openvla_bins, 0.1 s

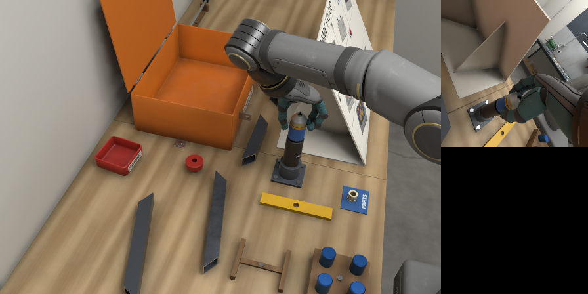R 145 -43 894, -2 70 71, 99 -7 10, 35, tips 13 16 105, 20 63 106, 5 63 105. Base. Camera 1608, 3 -70 -71

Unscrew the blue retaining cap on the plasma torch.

128 128 128 128 134 134 80 128 128 128 128 127 128 128 127 128 128 128 128
